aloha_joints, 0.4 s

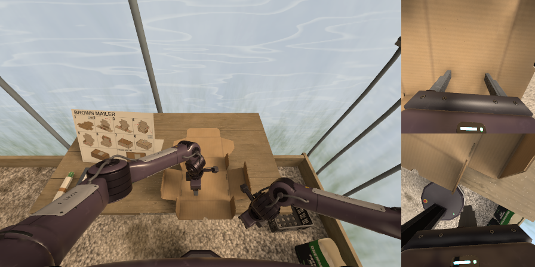R joints 35 56 -81 110 -53 -39 94, 305 -195 877, 7 5 -100, 54 -84 0, 0. L joints 52 4 -87 47 -62 -26 36, 470 23 829, 0 1 -100, -100 -1 0, 80. Torso joints 917. Base. Head 0 49. Camera 128 0 1625, 65 0 -76, 0 -100 0
[0.912, 0.073, -1.527, 0.821, -1.084, -0.460, 0.628, 0.73, 0.606, 0.978, -1.415, 1.918, -0.933, -0.686, 1.640, 0.00, 0.917, 0.000, 0.000, 0.000, 0.000, 0.861]

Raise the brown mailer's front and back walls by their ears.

[0.901, 0.054, -1.537, 0.776, -1.055, -0.446, 0.602, 0.73, 0.477, 0.947, -1.463, 1.992, -0.562, -0.936, 1.807, 0.00, 0.916, 0.000, 0.000, 0.000, 0.000, 0.861]
